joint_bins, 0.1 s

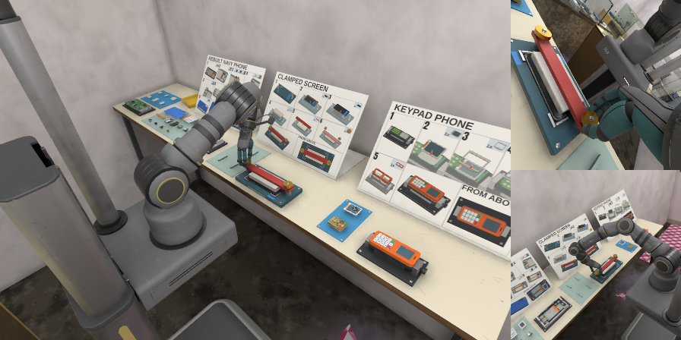R joints 7 62 48 75 148 -98 23, 424 139 65, 0 0 -100, -93 -36 0, 22, tips 12 21 104, 20 56 105, 5 56 105. Torso joints 566. Base. Camera -132 -576 680, 51 62 -59, 73 -68 -9

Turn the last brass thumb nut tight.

136 132 138 129 125 129 141 22 128 127 128 128 128 128 128 129 128 128 128 128 128
